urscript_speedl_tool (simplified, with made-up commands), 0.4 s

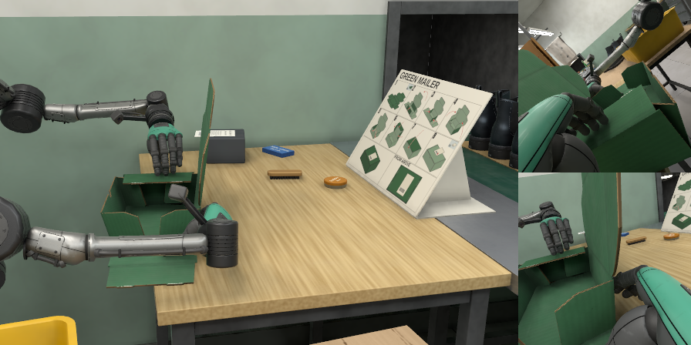R -134 432 1036, -61 56 56, 48 -30 82, 96, tips 19 -12 123, 20 107 124, 4 106 125, -12 107 122, -28 104 102. L -221 388 1272, 12 87 -48, -18 49 85, 68, tips 15 -5 124, 22 -88 125, 4 -88 125, -12 -88 122, -27 -89 109. Base. Camera 1211, 0 29 96, 100 0 0

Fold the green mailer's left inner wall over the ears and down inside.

right: speedl(in_tool([0.000, 0.000, 0.000, 0.00, 0.00, 0.00]), a=5)
right: rq_move(0)
right: set_thumb([-0.008, 0.001, -0.001])
right: set_index([0.003, -0.002, 0.001])
right: set_middle([0.000, 0.000, 0.000])
right: set_ring([0.000, 0.000, 0.000])
right: set_little([0.000, 0.000, 0.000])
left: speedl(in_tool([0.001, 0.004, -0.004, 0.00, 0.00, 0.00]), a=5)
left: rq_move(116)
left: set_thumb([0.000, 0.000, 0.000])
left: set_index([0.000, 0.000, 0.000])
left: set_middle([0.000, 0.000, 0.000])
left: set_ring([0.000, 0.000, 0.000])
left: set_little([0.000, 0.000, 0.000])
set_base([0.000, 0.000, 0.000])
